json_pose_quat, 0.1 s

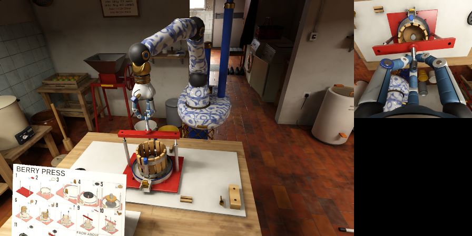R 513 -187 1133, 2 0 -100, -56 -83 -1, 6, tips 0 -10 146, 13 7 146, -6 5 145. Base. Camera 1187 55 1545, -84 -14 -52, -15 99 -3
{"arm": {"position": [0.513, -0.187, 1.133], "rotation": [0.001, -0.956, 0.292, -0.010], "gripper": 0.006, "thumb": [0.000, -0.010, 0.146], "index": [0.013, 0.007, 0.146], "middle": [-0.006, 0.005, 0.145]}, "base": [0.000, 0.000, 0.000]}

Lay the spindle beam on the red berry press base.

{"arm": {"position": [0.512, -0.188, 1.134], "rotation": [0.001, -0.952, 0.305, -0.010], "gripper": 0.041, "thumb": [0.002, 0.022, 0.122], "index": [-0.026, -0.019, 0.105], "middle": [0.028, -0.015, 0.110]}}
